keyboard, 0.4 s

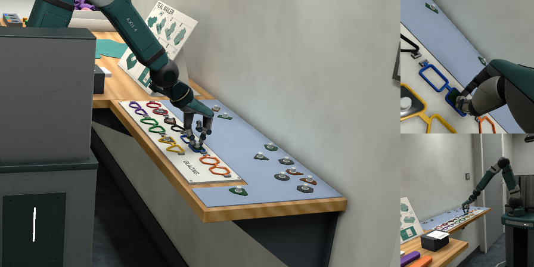R 61 625 1730, 7 100 1, 89 -6 46, 3, tips 15 33 125, 16 57 126, 6 45 63. Base. Camera 653, 4 33 94, 99 -11 0

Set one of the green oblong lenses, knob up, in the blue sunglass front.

> f1 z3 thumb -1 -13 3 index -1 13 3
